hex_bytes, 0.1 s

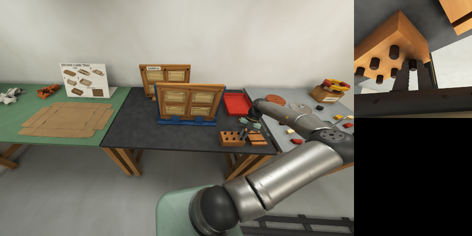R 413 635 422, -27 87 -42, 84 0 -54, 13. Base. Head -9 47. Camera 704, 0 73 68, 100 0 0

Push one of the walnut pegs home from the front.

7CF7FC7AD800800800FFF800800800800800
